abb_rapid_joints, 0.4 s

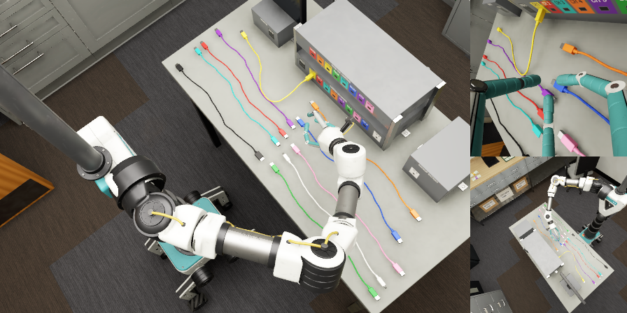R joints 95 59 -130 95 -14 32 -104, 577 -123 88, 19 78 -60, -13 -58 -80, 25, tips 0 -19 200, 16 10 200, -16 9 200. Torso joints 396. Base. Camera 144 -612 1428, 11 38 -92, 79 -60 -15
MoveAbsJ [94.5,58.6,-130.0,94.6,-13.5,32.1,-103.6], vmax, fine, tool0;
g_MoveTo 25.0;
Set_thumb [0.0,-19.0,199.5];
Set_index [16.0,9.8,199.7];
Set_middle [-16.4,9.4,199.6];
Set_torso [395.7];
Set_base [0.0,0.0,0.0];

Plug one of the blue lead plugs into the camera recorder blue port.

MoveAbsJ [87.5,56.3,-124.3,84.3,-15.2,45.9,-109.9], vmax, fine, tool0;
Set_thumb [0.0,-18.6,199.4];
Set_index [15.4,9.2,199.6];
Set_middle [-16.2,9.6,199.6];
Set_base [0.1,-0.1,0.0];
